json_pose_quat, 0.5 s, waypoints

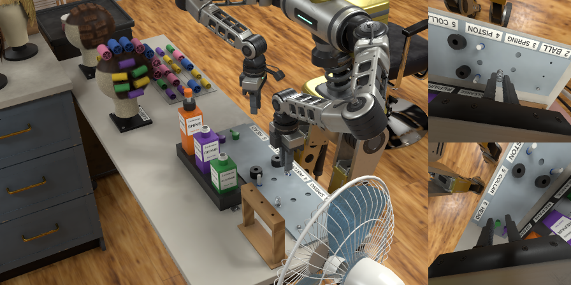R 246 -67 937, 0 0 -100, 71 71 0, 25. L 282 176 886, 0 0 -100, 0 100 0, 15. Base. Camera 1038 1428 1979, -32 -76 -57, -90 44 -7
{"right": {"position": [0.246, -0.067, 0.937], "rotation": [0.003, 0.384, 0.923, 0.000], "gripper": 0.025}, "left": {"position": [0.282, 0.176, 0.886], "rotation": [0.001, -0.001, -1.000, -0.001], "gripper": 0.015}, "base": [0.000, 0.000, 0.000]}

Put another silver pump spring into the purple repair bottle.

{"right": {"position": [0.247, -0.067, 0.937]}, "left": {"position": [0.390, 0.055, 0.981], "rotation": [0.000, -0.001, -1.000, 0.000], "gripper": 0.011}}
